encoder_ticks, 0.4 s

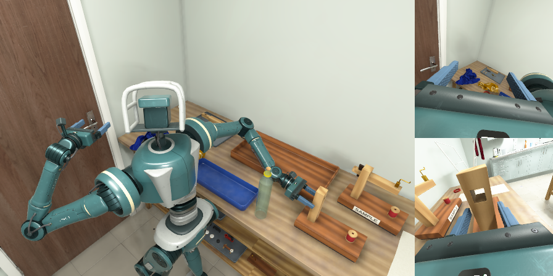R joints -36 73 -120 101 35 -26 68, -488 -397 978, -99 4 -16, 4 100 0, 60. L joints 55 45 2 143 -83 67 25, 303 103 1326, 41 -91 -7, -91 -41 6, 110. Torso joints 418. Base. Camera -627 519 1944, 51 -61 -61, -78 -63 -1
1634,2874,680,3200,2447,1752,2821,60,2675,2556,2070,3673,1103,2814,2336,110,418,0,0,2048

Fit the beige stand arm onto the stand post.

1696,2980,679,3325,2480,1678,2747,60,2675,2556,2071,3673,1103,2814,2336,110,418,0,0,2048
